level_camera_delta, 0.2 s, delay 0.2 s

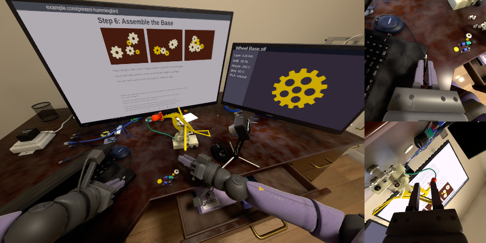R 7 351 282, -78 11 62, -57 -54 -62, 22. L -193 360 196, 17 64 75, 95 8 -29, 7. Head -15 34. Camera 423, 0 56 83, 100 0 0

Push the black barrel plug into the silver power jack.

R519520565465533505500 L500500500500500500493
